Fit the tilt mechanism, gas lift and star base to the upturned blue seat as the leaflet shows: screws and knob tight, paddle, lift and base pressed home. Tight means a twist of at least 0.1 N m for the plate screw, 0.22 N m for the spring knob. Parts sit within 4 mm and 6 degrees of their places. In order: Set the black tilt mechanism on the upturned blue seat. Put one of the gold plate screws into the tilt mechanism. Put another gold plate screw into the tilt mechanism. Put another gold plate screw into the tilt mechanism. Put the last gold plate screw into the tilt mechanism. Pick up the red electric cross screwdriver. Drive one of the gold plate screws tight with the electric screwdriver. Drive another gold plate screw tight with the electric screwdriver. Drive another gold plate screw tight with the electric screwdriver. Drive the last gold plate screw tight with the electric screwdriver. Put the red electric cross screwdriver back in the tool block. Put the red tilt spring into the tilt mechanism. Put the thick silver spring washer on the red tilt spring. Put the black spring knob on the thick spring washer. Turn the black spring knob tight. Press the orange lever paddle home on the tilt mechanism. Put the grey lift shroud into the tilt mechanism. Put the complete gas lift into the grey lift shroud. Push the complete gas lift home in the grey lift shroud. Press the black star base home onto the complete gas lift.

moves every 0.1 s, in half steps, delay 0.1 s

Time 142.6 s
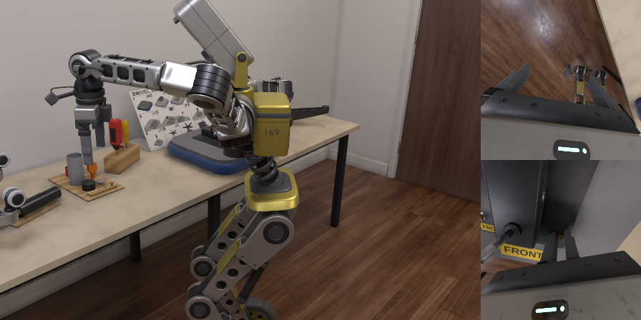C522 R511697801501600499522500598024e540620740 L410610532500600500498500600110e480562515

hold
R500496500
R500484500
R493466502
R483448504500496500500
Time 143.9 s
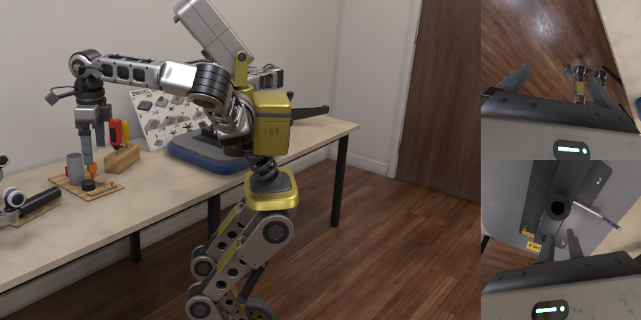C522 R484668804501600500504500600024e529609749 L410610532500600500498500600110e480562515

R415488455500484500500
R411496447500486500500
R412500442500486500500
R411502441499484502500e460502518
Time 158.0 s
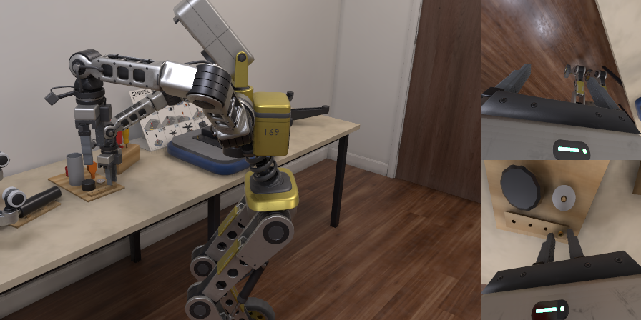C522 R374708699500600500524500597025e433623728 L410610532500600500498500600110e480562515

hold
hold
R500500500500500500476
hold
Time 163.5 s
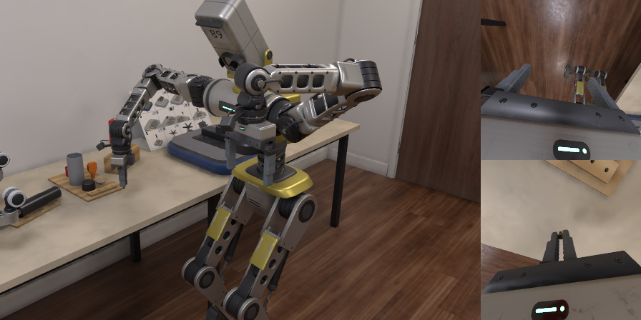C522 R394697676500600500511500599009e422607736 L500611506500600500436500576110e564563537

R502500504500502500500 L499498502 B480501440
L497500500 B478501434
B477501432
B479501434
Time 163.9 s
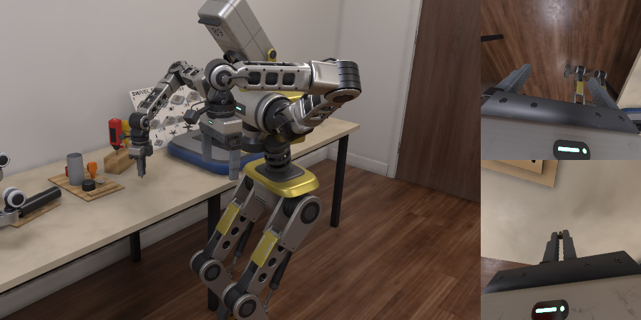C522 R410697703500600500530500595009e451607758 L481610517500600500451500587110e549562534

B481501441
B484501452
B489501465
L501500498 B494500480
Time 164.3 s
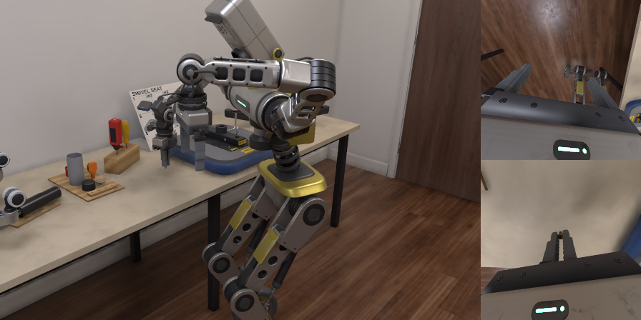C522 R428697724500600500546500589009e475607770 L467610528500600500466500594110e538562534

R497500497
L501502498
L501500498
L501500498
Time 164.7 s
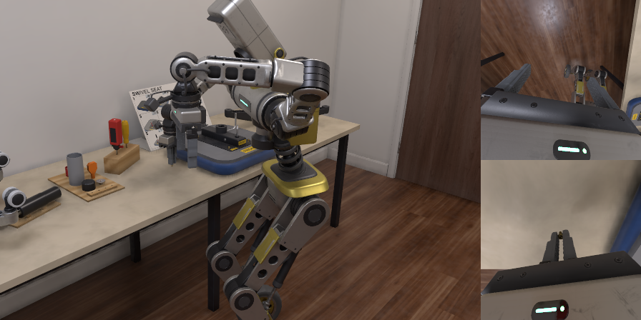C522 R430697726500600500548500588009e476607770 L466611530500600500468500595110e538562534

R500500500500498500500
hold
hold
R507496514
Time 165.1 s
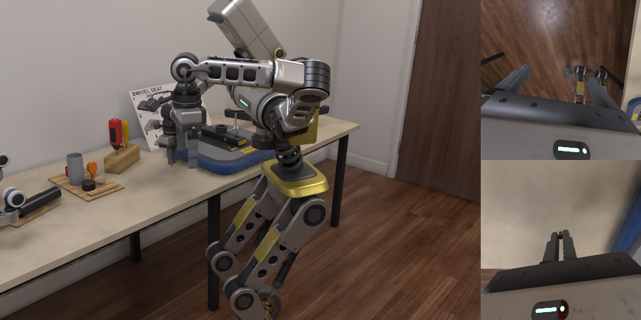C522 R430697726500600500547500588009e476607770 L466610530500600500468500595110e538563534

R512492532500502500500
R524486558500504500500
R531482580500504500500
R536478592500504500500
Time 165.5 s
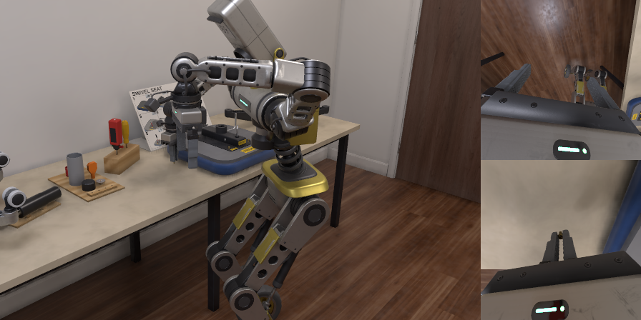C522 R434694736500600500548500587009e487604773 L466610530500600500468500595110e538563534

R540476598500504500500
R541476599500504500500e581480499
R540476598500504500500e573486495
R540478598501504498500e565486493
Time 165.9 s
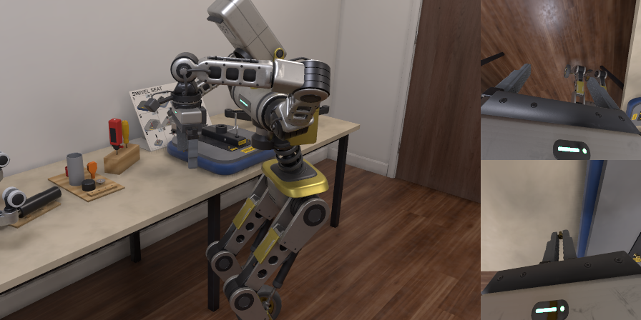C522 R442689757500600499551501586009e505599773 L466610530500600500468500595110e538563534

R540478598501504498500e553486491
R540476598500506500500e546488490
R540476598e540492490
R538476599502504501500e531498492
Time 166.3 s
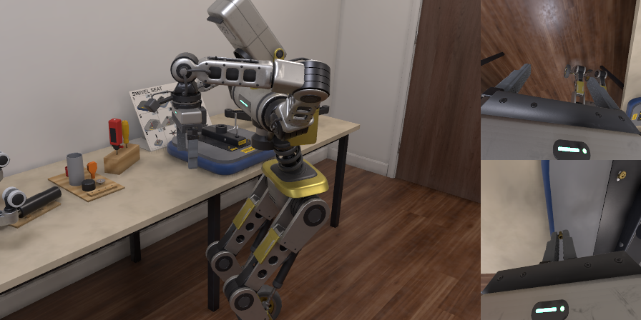C522 R451684779500600499555501584009e516597771 L466610530500600500468500595110e538563534

R538476599501504498500e524502494
R540476598501504498500
R540478598500504500500
R540480598502504501500
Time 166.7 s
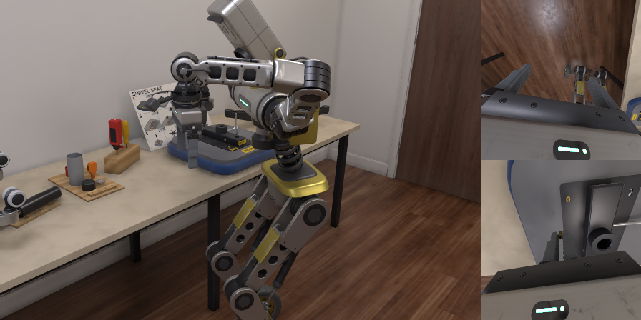C522 R459679801500600500557500582009e519597771 L466610530500600500468500595110e538562534

R538486597503504500500
R538504594501504498500e472526510
R535522591500504500500e464540511
R533542584500504500500
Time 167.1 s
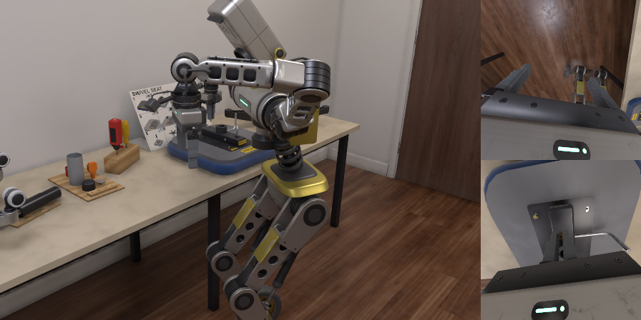C522 R467678822500600499560501580009e514603772 L466611530500600500468500595110e538563534

R528554572501504498500
R516550546
R506538518
R502522504503500500500
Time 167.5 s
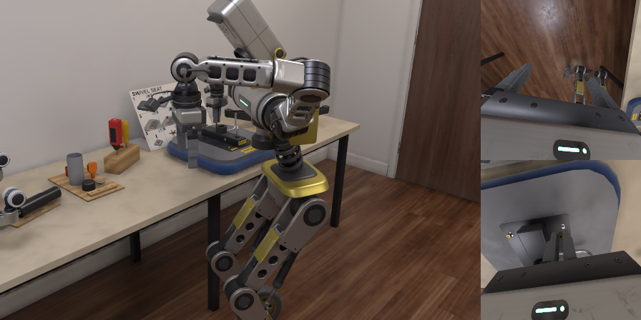C522 R472688835500600499561501579009e503612774 L466610530500600500468500595110e538563534

hold
hold
hold
R501506498
R503510497
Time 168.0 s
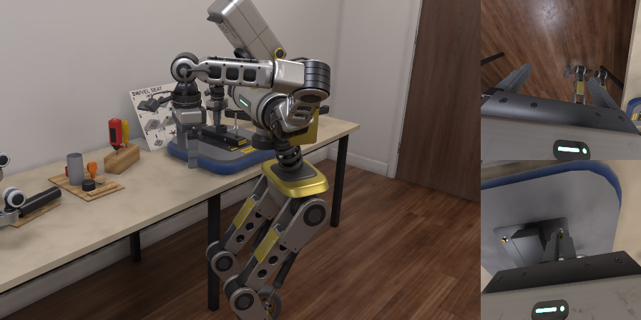C522 R472690835500600500561500579009e503612774 L466610530500600500468500595110e538563534

R503516497
R505520497
R504520498
R503518500
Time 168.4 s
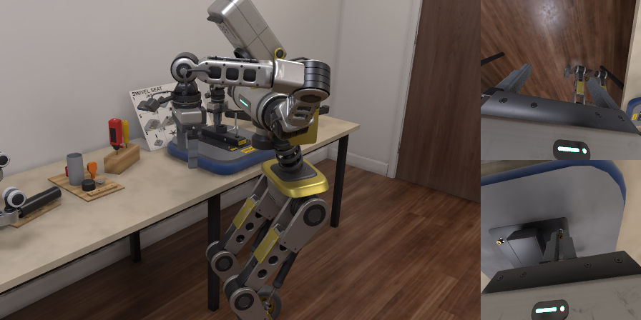C522 R473693834500600500561500579009e503614773 L466610530500600500468500595110e538563534

R500516500
R498514499
R500512500
R500508503
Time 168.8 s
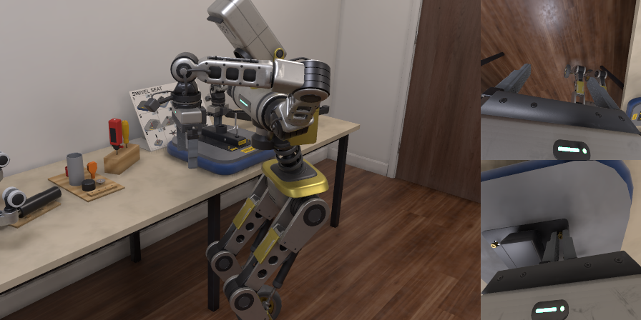C522 R473697834499600499562501579009e502616773 L466610530500600500468500595110e538562534

hold
hold
R500508503500500500515
hold
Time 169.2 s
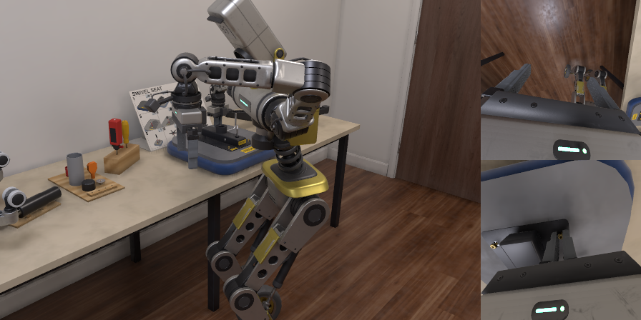C522 R473697834500600500561500579015e502616773 L466611529500600500468500595110e538563534

hold
hold
R500496500
R500484500
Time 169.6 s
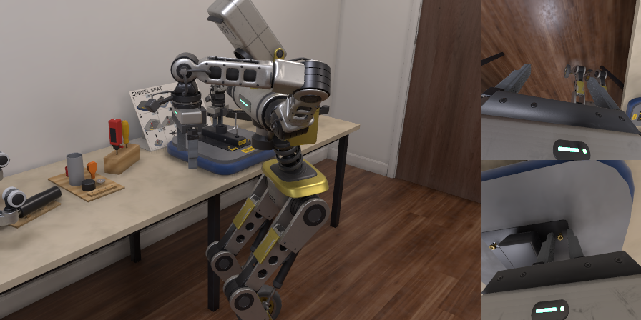C522 R473697834500600500561500579024e502616773 L466610530500600500468500595110e538563534

R495466496500504500500
R486446488500506500500
R472430478500512500500e526452501
R457422468500520500500e524452497 Le500498500
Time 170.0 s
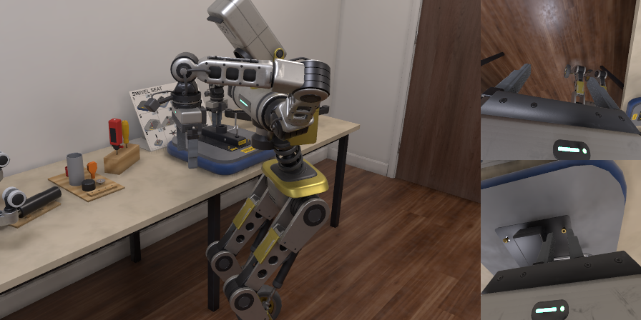C522 R470686832500600500566500576024e506608774 L466610530500600500468500595110e538562534

R446420458500524500500e515452497
R443422456500524500500e507458498
R442424455500524500500e498462499
R438430452500526500500e493472499
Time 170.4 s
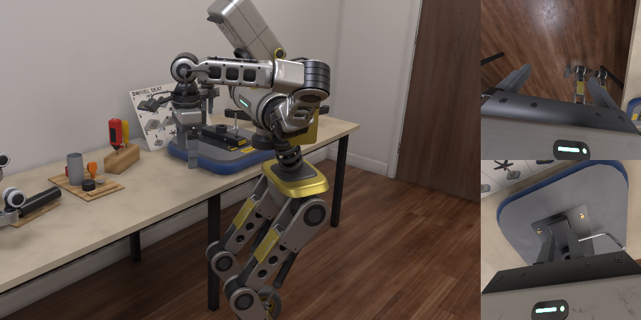C522 R458668822500600501578500563024e509598773 L466610530500600500468500595110e538562534

R434440451499526502500
R431448448499524502500
R430458447498524499500
R427466444498524499500
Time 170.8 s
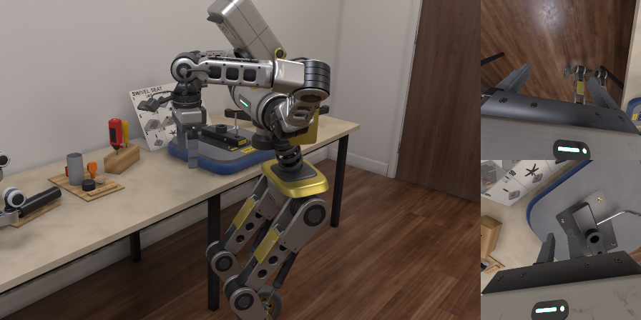C522 R443656811500600501588500547024e504594773 L466610530500600500468500595110e538562534

R422476440499524502540
R419486438499526502540e455514503
R418494436500526500540
R415498437500526500500
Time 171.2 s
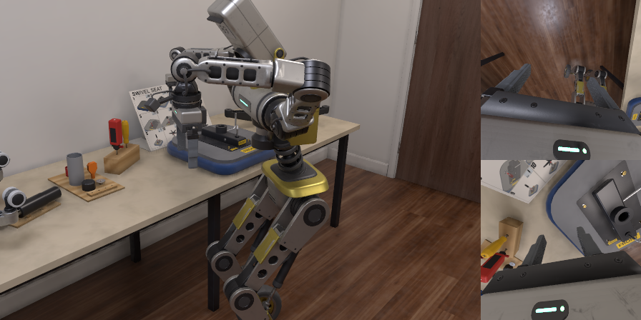C522 R426652797500600500596500529067e494596773 L466610530500600500468500595110e538562534

R415500434500524500500
R413500435500524500500
R413502435500526500500
R415502434500526500500
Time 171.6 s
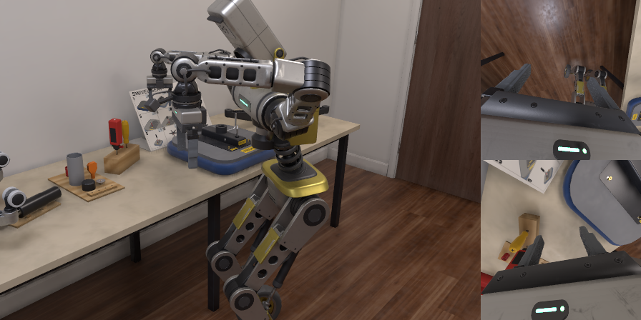C522 R407653782500600500599500510070e478602771 L466610530500600500468500595110e538562534

R415500434500524500500
R413500435499524502500
R413502435499524502500
R413502435502524501500
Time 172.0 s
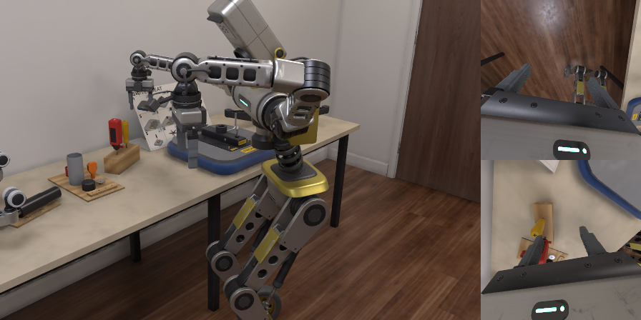C522 R388653767500600499600500491070e459610762 L466610530500600500468500595110e538562534

R416502435502524501500
R419502438500524500500
R433502449500520500500
R454500465502512501500
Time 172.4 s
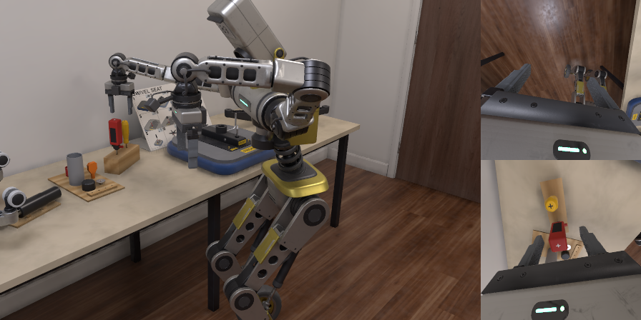C522 R371653754500600499597499474070e441612747 L466610530500600500468500595110e538562534

R476500482502506501500
hold
R497500500
hold
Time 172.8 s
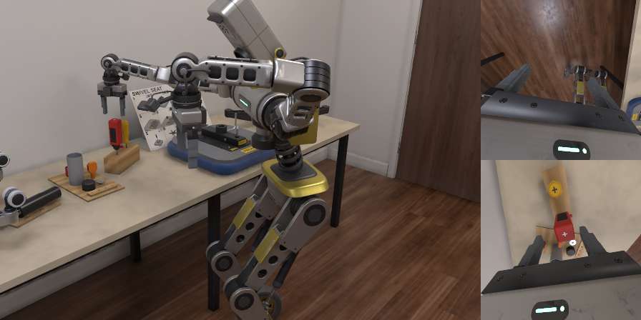C522 R368653752500600500596500471070e438611743 L466610530500600500468500595110e538562534

R500500500
R501506498
R502516494
R502530491500498500500
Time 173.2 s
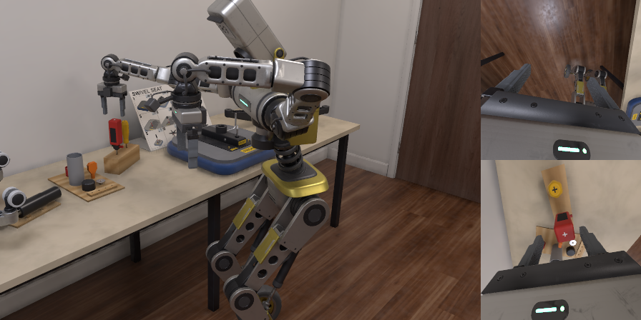C522 R368655751500600500596500472070e439612743 L466610530500600500468500595110e538562534

R503546487500496500500
R503556487500496500500
R501558493
R501552498
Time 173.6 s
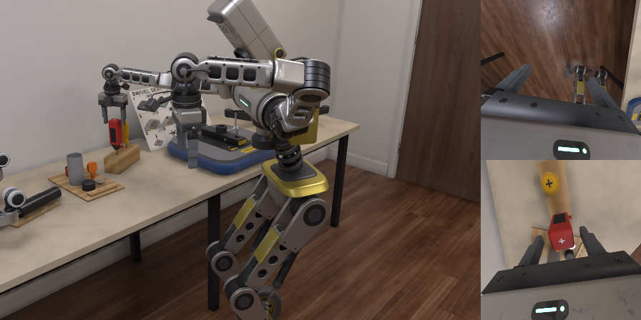C522 R368666749500600500597500474070e440617744 L466610530500600500468500595110e538562534

R500540500
R500526500
hold
R500502500
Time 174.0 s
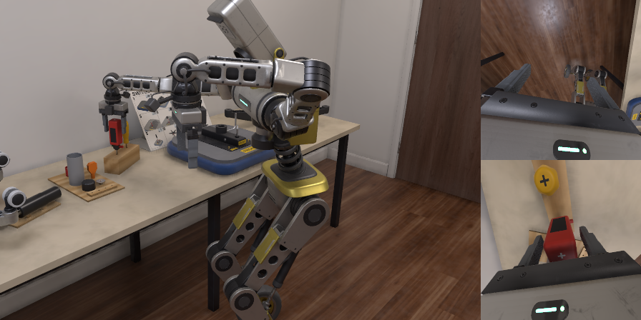C522 R369672749500600500596500474070e441619744 L466610530500600500468500595110e538562534

R500498500500500500460
R500500500500500500460
R500500500500500500460
R500500500500500500490
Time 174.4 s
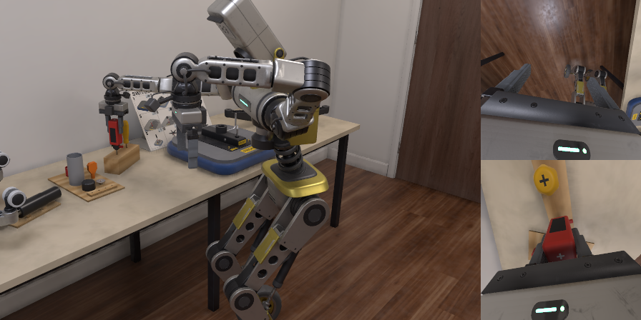C522 R368672749500600500596500474042e441619744 L466610530500600500468500595110e538562534

R500500500500500500490
R500500500500500500490
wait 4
R500492500
R500480500
R500460500
R500446500
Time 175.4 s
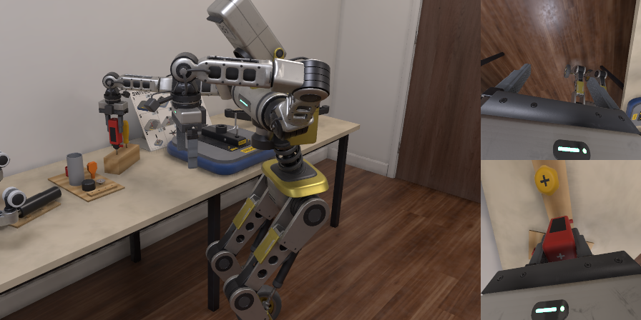C522 R368669749500600500597500474042e440618745 L466610530500600500468500595110e538562534

R500436500
R503434500
R521438500500502500500
R543442500500506500500e534482543
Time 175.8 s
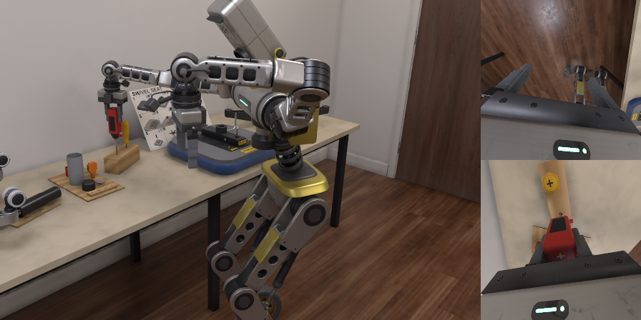C522 R369656749500600500596500474042e441613746 L466610530500600500468500595110e538562534

R572454499498510499500e566488565
R595466498498512499500
R605476498500512500500
R609482497498514499500
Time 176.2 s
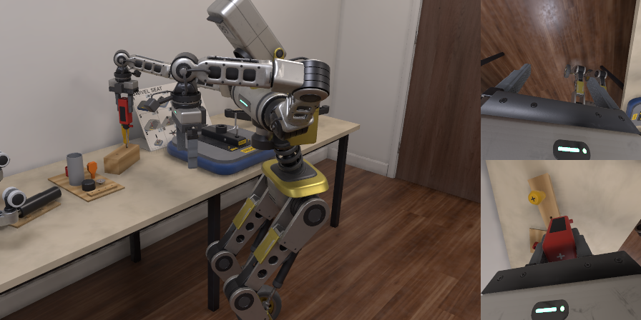C522 R386647749500600501594501466042e458610762 L466610530500600500468500595110e538562534

R610484495498514499500
R609484497498514499500
R609484497498514499500
R609484497498514499500e604456521
